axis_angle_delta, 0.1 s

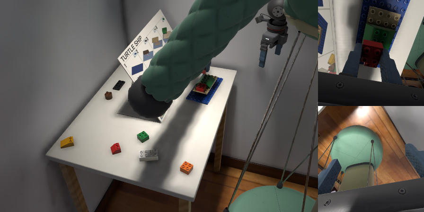R 320 -225 852, 0 0 -100, -1 -100 0, 110. L 521 -57 805, -1 0 -100, -95 -30 0, 30. Base. Camera -155 839 1548, 56 -52 -65, -71 -70 -5

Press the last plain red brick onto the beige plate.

right position: 0.0 -0.1 0.0
left position: -0.1 -4.0 -1.3; rotation: -0.78 -0.59 0.22 0.2; gripper: 2.1
base: 0.0 0.0 0.0
